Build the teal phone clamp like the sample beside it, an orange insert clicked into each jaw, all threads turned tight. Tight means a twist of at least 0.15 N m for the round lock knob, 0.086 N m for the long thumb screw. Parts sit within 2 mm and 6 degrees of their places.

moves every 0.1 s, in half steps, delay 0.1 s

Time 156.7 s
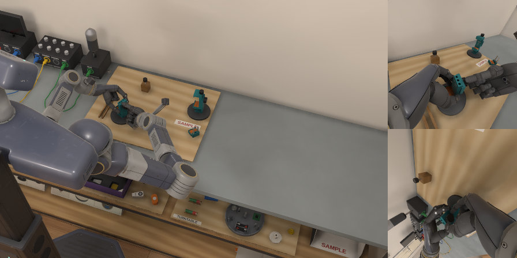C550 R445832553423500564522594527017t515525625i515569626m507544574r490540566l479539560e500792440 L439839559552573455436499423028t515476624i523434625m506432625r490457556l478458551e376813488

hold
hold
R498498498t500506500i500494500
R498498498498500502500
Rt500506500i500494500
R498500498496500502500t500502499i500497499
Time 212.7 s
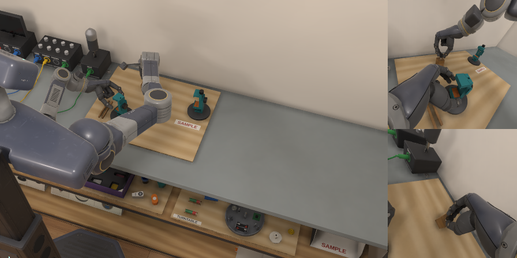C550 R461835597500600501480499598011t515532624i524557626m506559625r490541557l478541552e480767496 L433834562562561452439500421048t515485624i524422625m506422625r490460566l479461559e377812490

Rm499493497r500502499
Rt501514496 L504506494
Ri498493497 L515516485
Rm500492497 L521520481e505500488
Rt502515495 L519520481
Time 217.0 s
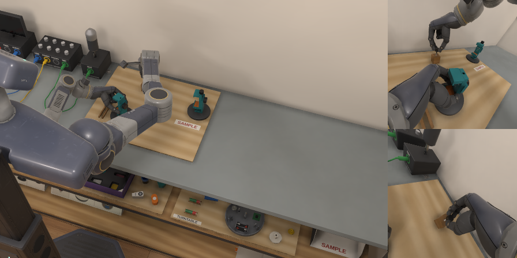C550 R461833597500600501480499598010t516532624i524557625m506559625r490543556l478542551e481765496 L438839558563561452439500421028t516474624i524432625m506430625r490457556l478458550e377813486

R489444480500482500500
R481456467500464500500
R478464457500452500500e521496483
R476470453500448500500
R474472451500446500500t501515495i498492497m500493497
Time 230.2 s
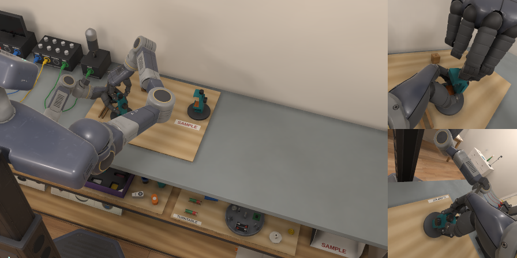C550 R440818557499600500405499468024t515527624i523567625m507566625r490541566l478539559e482765496 L438839558563561452439500421028t516474624i524432625m507430625r490457556l478458550e377813487

hold
Ri500495500m500495500
R498500498500506498500t500504500i500495500m500495500
R498500498500530498500t500499500i500495500m500499500
R498500498500558500500i500494500m500501500e546512458
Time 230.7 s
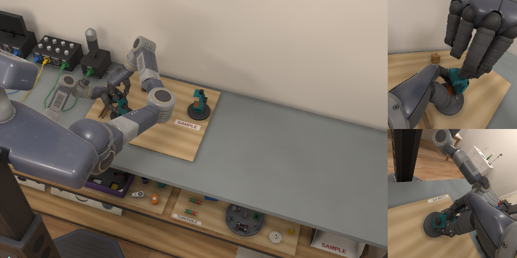C550 R440818557500600499404500473014t515531625i524560626m506560626r490541566l478539559e482765495 L438839558563561452439500421028t516474624i524432625m507430625r490457556l478458550e377813487

R500500498500582500500t500505499i500499499m500497499
R502500500500596500500t501511497i499497498m500494498r500500498l501500498e561512429
R500498500502596500500t501515496i499495498m500491497r500500497
R500498500502590500500i498492497m499491496r500500497l501500497e542482448
R500498500500584500500r500500497
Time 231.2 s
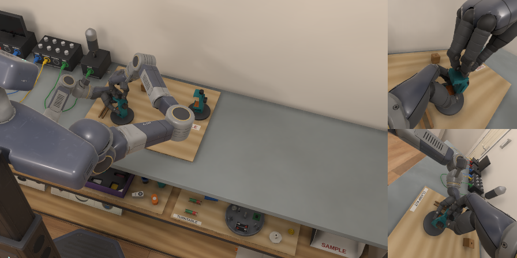C550 R440819557500600499410501544011t515533624i524559625m507560626r490541564l479539558e497768479 L438839558563561452439500421028t516474624i524432625m507430625r490457556l478458550e377813487

R500498500500576500500r500500497l500500498e517474481
R500498500500572500500r500500497l500500498
R500498500500572498500r500500497l500500498
R500498500500572498500
R500498500500576500500r500501497l500501498
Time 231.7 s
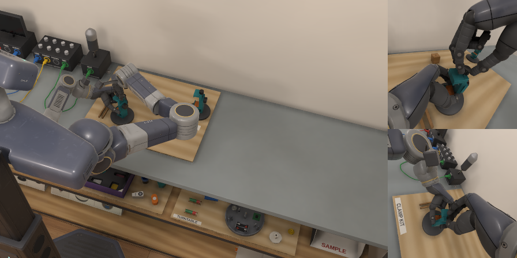C550 R439819557500600499469501595011t515534624i523558625m506560626r490540559l479540554e502760475 L438839558563561452439500421028t516474624i524432625m507430625r490457556l478458550e377813487

R500498500500584500500
R500498500500592500500e460508554
R500498500500600498500i499493498r499501499l500501499
R500498500500604498500e429512573
R500498498500606498500
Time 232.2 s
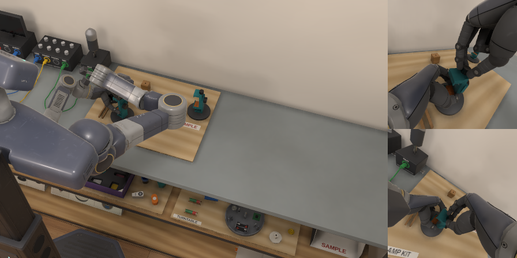C550 R439819557499600499552501586011t516533624i524558625m506560625r490542557l478541552e492762487 L438839558563561452439500421028t516474624i524432625m507430625r490457556l478458550e377813487

R500498498500600498500t500513496r500501499l500501499e421516560
R500498496500586498500
R500498496500566498500e449498532
R500498496500534500500
hold
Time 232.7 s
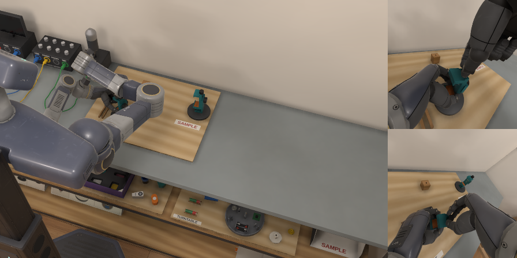C550 R440819557499600500596500527011t515533624i524558625m506559625r490543556l478542551e474765501 L438839558563561452439500421028t516474624i524432625m507430625r490457556l478458550e377813486

hold
Rt500509497i499496498m500495498
Rt500502500i500499500m500499500
Rt500499500i500501500m500501500
Rt500498500i500502500m500502500
R500498496t500497500i500503500m500503500
Rt500495500i500507500m500505500r500500501l500500501
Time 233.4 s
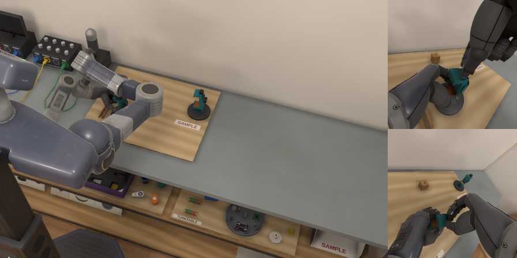C550 R440818557499600500597501523014t516531625i524560626m506561626r490543556l478542551e473765501 L438839558563561452439500421028t516474624i524432625m507430625r490457556l478458550e377813486

Rt500496500r500500503l501498503
Rt500498500r500499503l501498506
Rr500498507l500499503
Rl501498503
R498500500500492500500r500500504l501498503 Lt500479494m499509498
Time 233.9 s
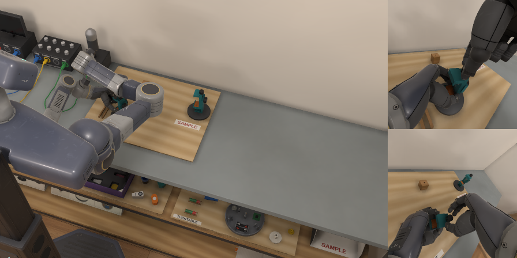C550 R440818557499600500597501523025t515527625i524567626m506566626r490541562l478540556e474765501 L438839558563561452439500421028t516474624i524432625m507430625r490457556l478458550e377813487

R498500500500466500500r500500502l501499503
R500498500500438500500r500500502e547484474
R500498498500414500500
R500498498500400500500l500500501e576482443
R500500498500396500500
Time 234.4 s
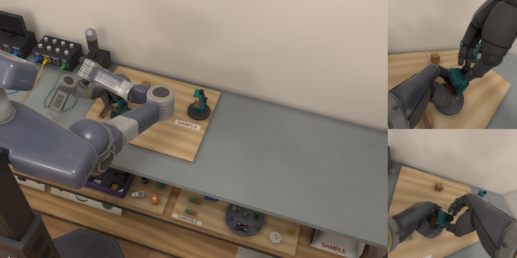C550 R440819557499600499571501570025t515527625i524567626m506566626r490540566l479539559e483762495 L438839558563561452439500421028t516474624i524432625m506430625r490457556l478458550e377813486

R498500498500398500500e571484429
R498498498502404502500
R498498498500410502500e542472448
R498498500500418502500
R500498502500426502500
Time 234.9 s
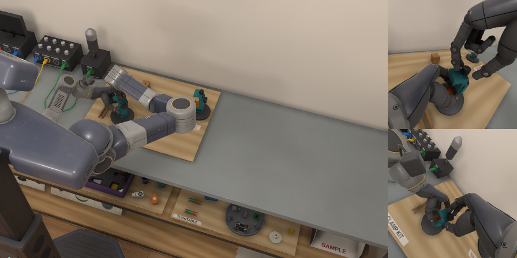C550 R440819556500600499495501600025t515527625i524567626m506566626r490540566l479539560e500757479 L438839558563561452439500421028t516474624i524432625m506430625r490457556l478458550e377813487

R500498502502432502500
R498498502502432502500
R498498500500432500500
R498498500500428500500
R496498498502420500500e469560527
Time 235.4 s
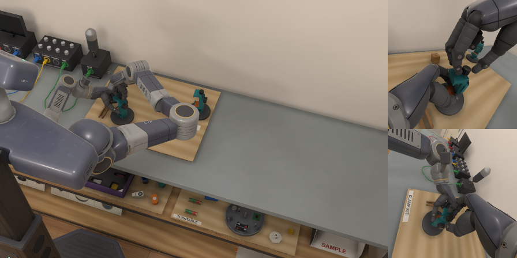C550 R440818557500600499429501570025t515527625i524567626m506566626r490540566l479539560e501761475 L438839558563561452439500421028t516474624i524432625m506430625r490457556l478458550e377813487

R496500498500414500500
R498502498500406500500
R498500498502402500500
R496498498502412500500
R498498500500432498500e441476559
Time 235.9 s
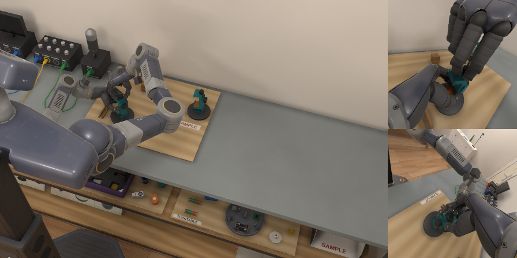C550 R440819557499600500400499500025t515527625i524567626m506566626r490540566l479539560e489769488 L438839558563561452439500421028t516474624i524432625m506430625r490457556l478458550e377813487

R500498498500462498500
hold
hold
R498500498
hold
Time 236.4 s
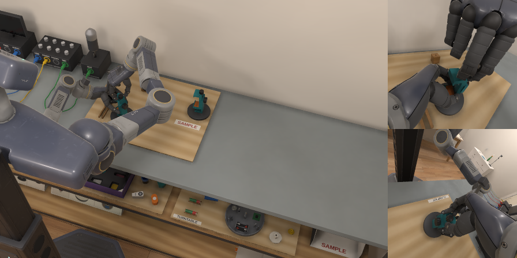C550 R440818557500600500405500469025t515527625i524567626m506566626r490540566l479539560e482766495 L438839558563561452439500421028t516474624i524432625m506430625r490457556l478458550e377813486

hold
R500500498t500506500i500494500m501494500
hold
Rt500505500i499494500m500494500
R498498496500504500500t500505500i499494500m500493500
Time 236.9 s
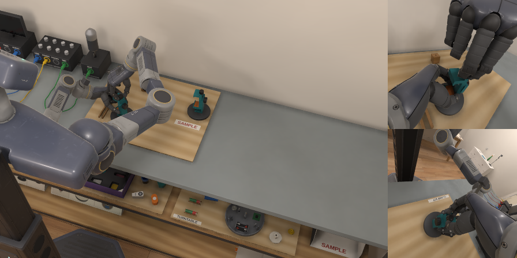C550 R440818557500600500405500469015t515531625i524561626m507561626r490540566l479539560e482766495 L438839558563561452439500421028t516474624i524432625m506430625r490457556l478458550e377813486

R498498498500528500500t499500500i500494500m500499499
R500500498500558500500t500502499i500497499m500497498e546514458
R502500498500582498500t501509497i499497498m500495497r500500499l500500499
R502500498500596498500t502514496i499496498m499492497r500500497l501500498
R500500498502596500500t503517495i498493497m499490496l501500497e553502434
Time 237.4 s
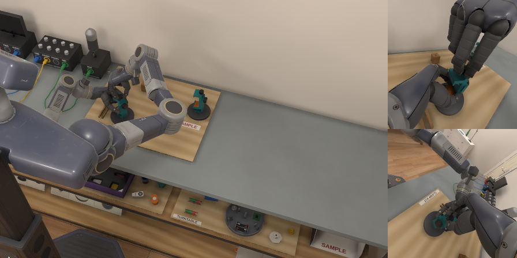C550 R440818557501600499400501508012t514532625i524558626m507560626r490540566l479539559e491769487 L438839558563561452439500421028t516474624i524432625m506430625r490457556l478458550e377813486

R500498498502590500500t503515495r500500497
R500498498500584500500i498492497r500500497l501501497
R500498500500578500500r500500497
R500498500502574500500t501514496r500500497l500500498
R500498498502574500500r500500497l500500498e502490500
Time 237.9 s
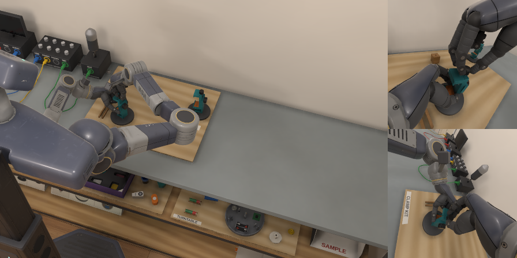C550 R440819557500600499445501583011t516534624i524559625m506559626r490540561l479540555e501766474 L438839558563561452439500421028t516474624i524432625m506430625r490457556l478458550e377813487

R500498498500574500500
R500498498498580500500 Lt499480494m500510496
R500498498500590498500r500501498l500501499e468504547
R500498500500596498500
R500498500500602500500e439510571
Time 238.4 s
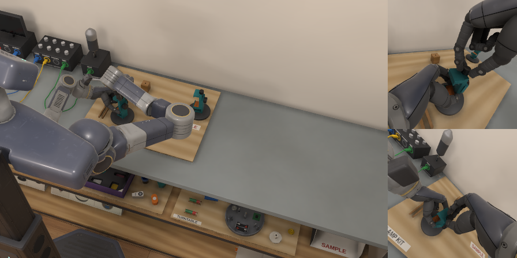C550 R440819556500600500519501598011t516534624i524559625m506559626r490541557l479540552e498765479 L438839558563561452439500421028t516474624i524432625m507430625r490457556l478458550e377813487

R500498500500606500500t500512496i499492498m500492497r499501499l500501499
R500498498500604498500t500510497i499494499m500493498e419514570
R500498496500598498500i499494498r500501499l500501499
R500498496498582498500t500512496m500494497r500502499e432506545
R500498496498558498500e455492530
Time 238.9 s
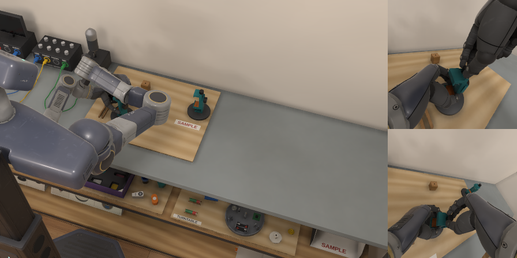C550 R440819557499600500591501541011t516533625i524558626m506559626r490542556l478542551e479769497 L438839558563561452439500421028t516474624i524432625m507430625r490457556l478458550e377813487

R500498496500528500500
hold
Rt500514496i499494498m499493497
Rt501515496i498493498m499492497
Rt500508498i499496499m500496498
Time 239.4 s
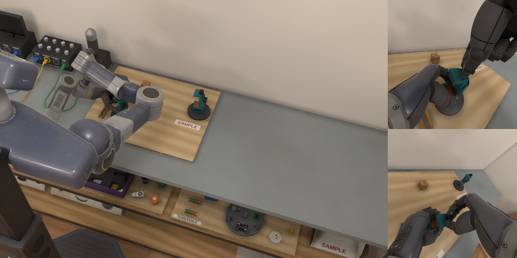C550 R440819557499600500597501523011t516533624i524558625m506559626r490543556l478542551e473769501 L438839558563561452439500421028t516474624i524432625m507430625r490457556l478458550e377813486

Rt500501500i500499500m501500500
Rt500498500i500501500m500501500
Rt500497500i500503500m500503500
Rt499497499i500504499m500504499
Rt499495499i500506499m500507499r500499502l500499501
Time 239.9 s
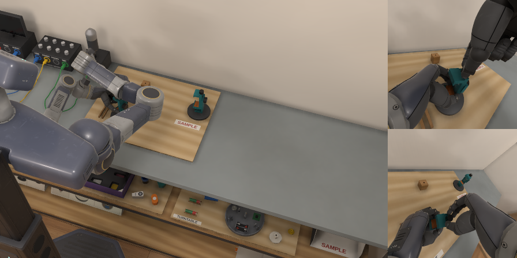C550 R440818557499600500597501523015t516530625i524560626m507560626r490543556l478542551e473769501 L438839558563561452439500421028t516474624i524432625m507430625r490457556l478458550e377813486

Rt499497500i500505500r500498504l500499504
Rt500499500m500503500r500496505l500499503
R498500500500486500500t500501500r500498506l501499505
R498500500500458500500m500499500r500500504
R498498498500430500500r500501503l500500503e553486470
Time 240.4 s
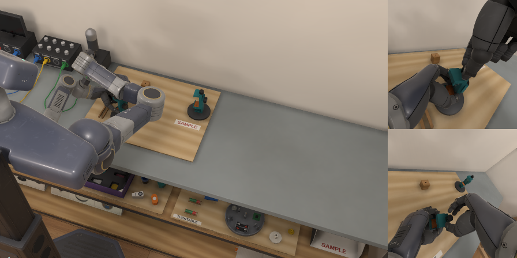C550 R440819557499600500595501532025t515527624i524566626m507567625r490540562l478540556e474769500 L438839558563561452439500421028t516474624i524432625m507430625r490457556l478458550e377813487

R500498498500410500500r500500502l500500502
R500500498500398500500r500500502e581482436
R498500498500394500500
R498498498500396500500r500500501l501500501e567484429
R498498498502404502500e553484436
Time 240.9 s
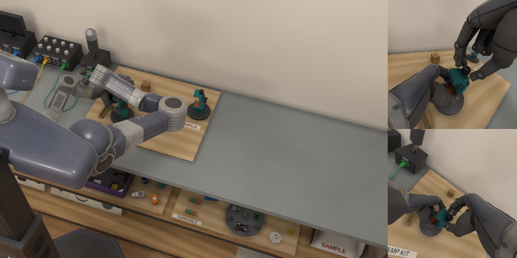C550 R440819556500600499533501594024t515527624i524566626m507566625r490540565l478540559e492765486 L438839558563561452439500421028t516474624i524432625m507430625r490457556l478458550e377813487

R498500498500410502500l500499501e540474450
R498498500500420502500
R498498502502428502500
R498498502500430502500
R500498500500430500500
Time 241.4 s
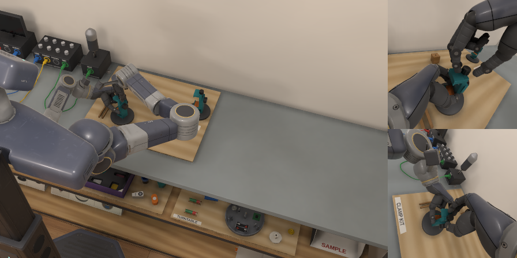C550 R440819556500600499456501590024t515527624i524566626m507566625r490540566l478539560e502760474 L438839558563561452439500421028t516474624i524432625m507430625r490457556l478458550e377813487

R498498500500430500500
R496500500500426500500
R498500500500416500500e464542538
R498500498500408500500
R496500498500400500500
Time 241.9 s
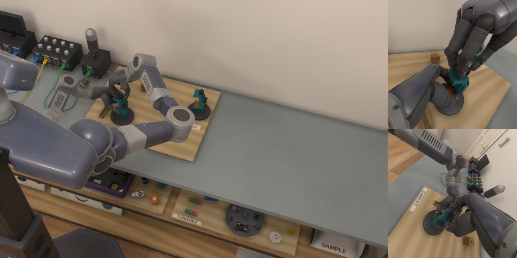C550 R440819557500600499407501537024t515527624i524566626m507566625r490540566l478539560e497769479 L438839558563561452439500421028t516474624i524432625m507430625r490457556l478458550e377813487

R496498498502400500500e432482581
R496498498500412500500
R498498498500434500500
R500498498500466500500
R500498498500490498500
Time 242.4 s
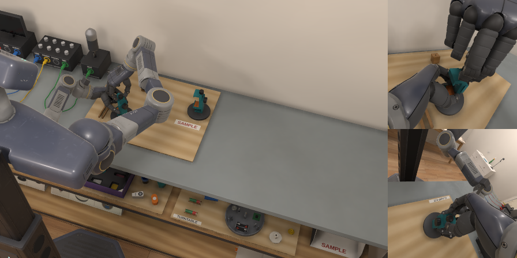C550 R440818557499600499408499462024t515527624i524566626m507566625r490540566l478539560e481766496 L438839558563561452439500421028t516474624i524432625m507430625r490457556l478458550e377813487

R500500498
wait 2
Rt500501500i500498500m500498500
Rt500504500i500494500m500495500
R500500498
Rt500504500i500494500m500495500
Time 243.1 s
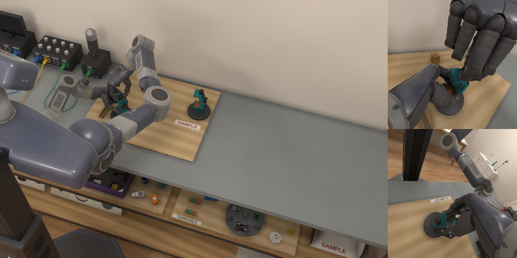C550 R440818557500600499408500460020t515529624i524564626m507564625r490540566l478539560e479766497 L438839558563561452439500421028t516474624i524432625m507430625r490457556l478458550e377813486

Rt500504500i500494500m500495500
Ri500494500m499500500
Rt500501499i499498499m499498499
Rt500506498i499497498m500496498r500500499l501500499
Rt500510497i498495498m500493498r500500497l501500497
